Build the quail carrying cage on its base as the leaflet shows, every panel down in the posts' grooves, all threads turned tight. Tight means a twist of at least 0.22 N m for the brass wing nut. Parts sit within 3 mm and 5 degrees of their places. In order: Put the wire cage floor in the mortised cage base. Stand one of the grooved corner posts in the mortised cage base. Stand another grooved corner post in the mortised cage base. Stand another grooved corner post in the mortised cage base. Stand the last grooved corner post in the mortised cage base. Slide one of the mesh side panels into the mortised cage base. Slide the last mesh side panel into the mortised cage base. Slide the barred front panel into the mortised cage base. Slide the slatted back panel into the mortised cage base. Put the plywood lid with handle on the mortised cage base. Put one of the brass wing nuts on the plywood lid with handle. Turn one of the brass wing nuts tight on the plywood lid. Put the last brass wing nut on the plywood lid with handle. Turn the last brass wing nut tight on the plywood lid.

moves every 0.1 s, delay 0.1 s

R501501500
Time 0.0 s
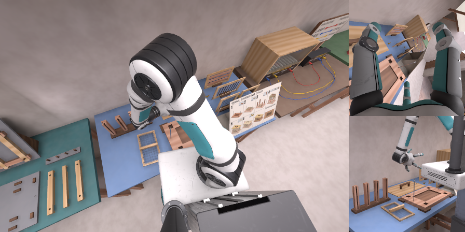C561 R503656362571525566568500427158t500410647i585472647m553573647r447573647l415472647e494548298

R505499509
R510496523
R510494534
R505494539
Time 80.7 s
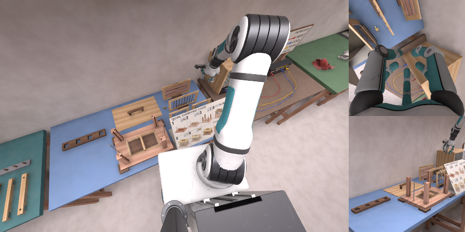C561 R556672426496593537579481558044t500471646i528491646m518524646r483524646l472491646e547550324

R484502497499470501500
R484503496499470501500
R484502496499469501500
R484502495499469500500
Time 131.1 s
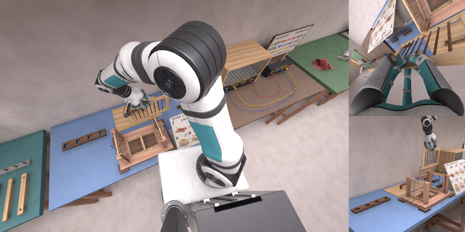C561 R461653351542588521460498592015t500491645i511497647m510516647r491516646l490498649e505540292

R488504449498501500500
R489506449
R490508449499500500500
R490509452
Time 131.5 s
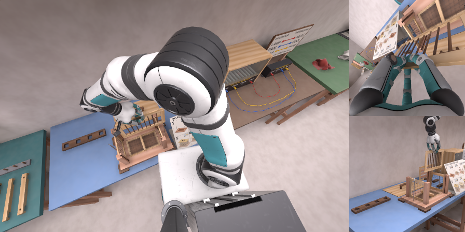C561 R455654328543588519461499592015t500491645i511497647m510516647r491516646l490498649e504539284

R492509457
R495508468
R497506480499500500500
R499503491
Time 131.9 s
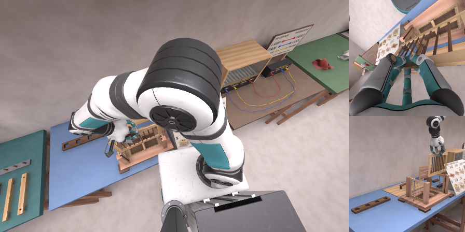C561 R451657309543588520460499592015t500491645i511497647m510516647r491517647l490498649e502539278

R500501497
Rt500502498
R501501500
hold
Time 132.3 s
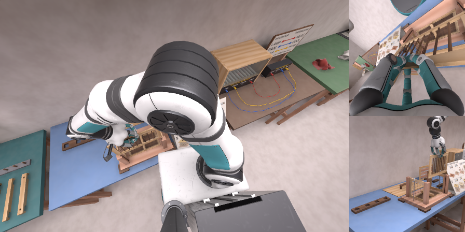C561 R450658307543588519460499592015t500491645i511497647m510516647r491517647l490498649e501539278

hold
hold
hold
R502500501
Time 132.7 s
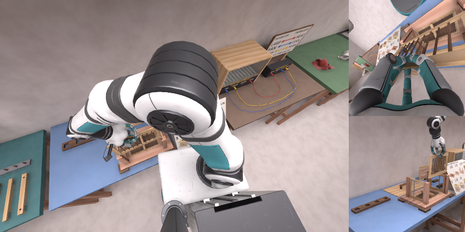C561 R450658307543588519460500592015t500491645i511497647m510516647r491517647l490498649e501539278

hold
hold
hold
hold
hold
